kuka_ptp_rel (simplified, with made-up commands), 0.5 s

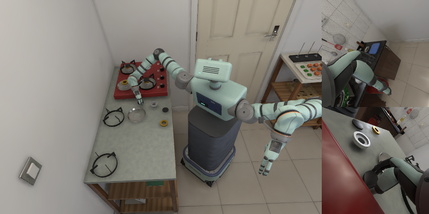R joints 104 128 -129 98 -49 67 58, 299 -535 14, 0 0 -100, 51 86 0, 47, tips 13 6 105, 20 64 106, 6 66 105. L joints 62 133 -19 106 144 -94 59, 400 426 385, 0 0 -100, -97 -25 0, 81, tips 13 10 103, 18 -89 104, 3 -90 105. Torso joints 157. Base. Camera 887 419 1118, -44 -52 -73, -69 71 -9

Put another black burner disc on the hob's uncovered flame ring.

R: PTP_REL {A1 -2.37, A2 3.01, A3 6.33, A4 2.10, A5 -2.70, A6 1.96, A7 4.90}
R: GRIP(27.8)
R: SET_thumb({thumb_x 2.1, thumb_y 20.0, thumb_z -4.3})
R: SET_index({index_x -0.2, index_y -12.7, index_z -2.3})
R: SET_middle({middle_x -0.8, middle_y -11.0, middle_z -3.3})
L: PTP_REL {A1 0.10, A2 0.03, A3 -0.11, A4 0.02, A5 0.01, A6 0.02, A7 -0.04}
